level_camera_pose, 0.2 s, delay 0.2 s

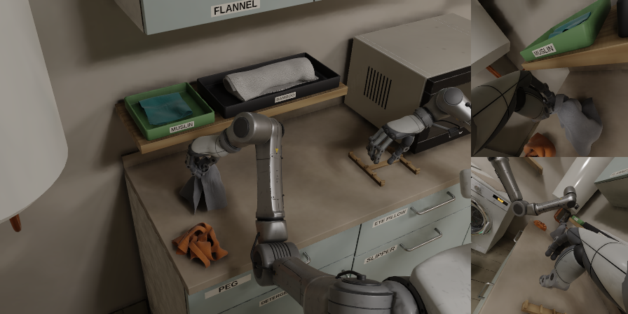R 432 872 1132, -36 93 -11, -89 -37 -27, 44, tips 14 21 135, 25 81 135, 7 81 136, -12 82 132. L -97 835 1044, -14 98 14, 96 17 -22, 0, tips 19 -53 130, 28 -64 136, 5 -58 134, -11 -55 131. Base. Camera 996, 0 61 80, 100 1 0
R608718533464593489411463473044t500500500i500500500m500500500r500500500 L476709511486598514596517478000t500500500i500500500m500500500r500500500 B500500500

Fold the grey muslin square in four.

Rr500499500 L476708511486598514596517478000t503473485i492526488m500508496r500501500
